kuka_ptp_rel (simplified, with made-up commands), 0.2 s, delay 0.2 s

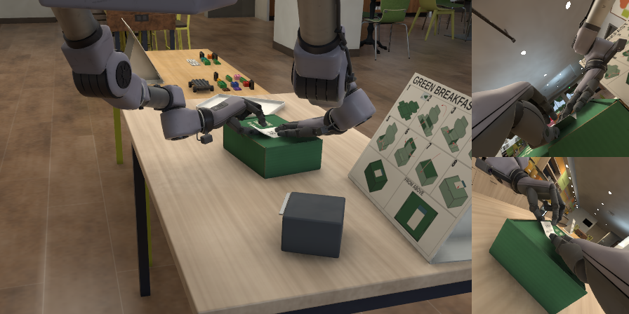R joints 31 -2 47 50 -54 -77, 614 -113 838, 17 21 -96, 55 79 27, 32, tips 56 104 74, 31 145 94, 5 157 98, -20 146 95, -44 120 88. L joints 23 -2 49 108 -48 -116, 615 10 904, 57 -59 -57, -40 41 -82, 11, tips 14 -32 124, 21 -58 125, 5 -59 124, -12 -42 58, -28 -39 52. Torso joints 591. Base. Camera -728 -390 1345, 88 30 -35, 33 -94 1

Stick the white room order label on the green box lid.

R: GRIP(16.1)
R: SET_index({index_x -0.1, index_y -1.0, index_z 1.0})
R: SET_middle({middle_x 0.0, middle_y -1.5, middle_z 1.1})
R: SET_little({little_x -0.3, little_y 1.3, little_z -1.7})
L: PTP_REL {A1 -2.20, A2 0.50, A3 3.72, A4 -1.01, A5 0.09, A6 2.09}
L: GRIP(18.5)
L: SET_index({index_x -0.1, index_y 0.9, index_z 0.0})
L: SET_ring({ring_x 0.1, ring_y 0.4, ring_z 1.9})
L: SET_little({little_x -0.1, little_y -0.1, little_z 1.0})
